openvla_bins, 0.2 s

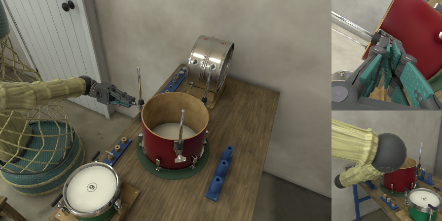R -153 -36 914, 90 32 -29, -13 84 52, 5. Base. Camera 1556, 2 -71 -70

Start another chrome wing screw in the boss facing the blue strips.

128 128 129 161 140 117 47 128 128 128
